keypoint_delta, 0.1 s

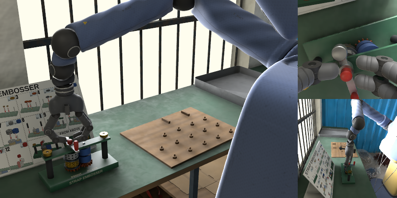R -270 629 1092, 1 100 0, 96 -1 27, 22, tips 0 -23 159, 15 21 160, -15 21 160. Camera 1581, 0 40 92, 100 0 0

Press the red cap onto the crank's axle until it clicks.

R500500499500500501500500501t500500500i500500500m500499500
